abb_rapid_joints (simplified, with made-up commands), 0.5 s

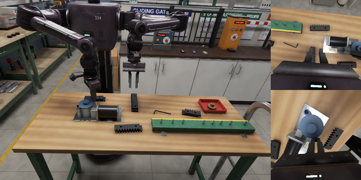R joints 99 4 -111 89 -70 9 51, 444 37 80, 0 0 -100, -83 -56 0, 8. L joints 103 68 -101 129 -77 -15 -30, 452 250 168, 37 0 -93, 0 -100 0, 22. Torso joints 778. Base. Camera 1147 228 587, -84 4 -54, 2 100 5
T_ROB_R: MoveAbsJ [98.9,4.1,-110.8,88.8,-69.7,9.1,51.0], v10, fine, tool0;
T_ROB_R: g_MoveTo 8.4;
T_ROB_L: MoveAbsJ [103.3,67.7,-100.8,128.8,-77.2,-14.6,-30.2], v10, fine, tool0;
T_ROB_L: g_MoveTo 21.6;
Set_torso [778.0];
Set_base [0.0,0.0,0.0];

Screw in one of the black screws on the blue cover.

T_ROB_R: MoveAbsJ [99.2,4.0,-111.1,89.1,-69.6,9.2,114.1], v10, fine, tool0;
T_ROB_R: g_MoveTo 0.0;
T_ROB_L: MoveAbsJ [103.3,67.7,-100.7,128.9,-77.3,-14.5,-30.1], v10, fine, tool0;
Set_base [-0.1,0.1,0.0];
